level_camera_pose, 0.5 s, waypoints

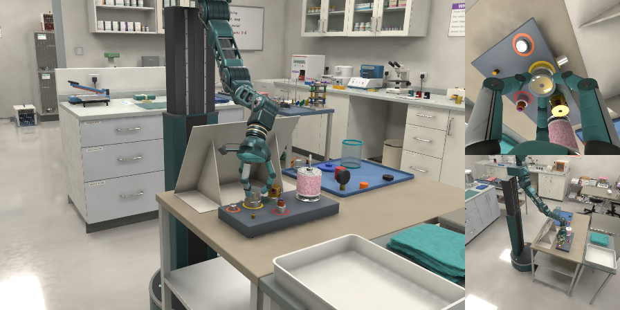R 67 417 1159, 0 100 1, 46 -1 89, 41, tips 0 -29 152, 24 14 152, -26 15 152. Base. Camera 508, 0 26 97, 100 -1 0
R517604540500600501546499589041t500500500i500500500m500500500 B500500500

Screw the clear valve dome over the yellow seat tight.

R517604540500600501532499595026t500518493i477487489m523487489
